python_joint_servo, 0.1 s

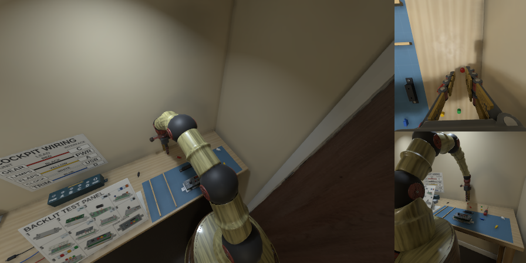R joints -8 40 26 64 0 50 94, 739 103 916, 0 0 -100, 100 7 0, 28. Torso joints 277. Base. Camera 55 158 1771, 64 -30 -71, -43 -90 0
arm.servo_j([-0.143, 0.704, 0.452, 1.109, -0.001, 0.873, 1.649])
arm.gripper.move(0.028)
torso.move(0.277)
base.move(0.000, 0.000, 0.000)

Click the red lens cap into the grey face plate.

arm.servo_j([-0.140, 0.718, 0.452, 1.100, -0.001, 0.869, 1.646])
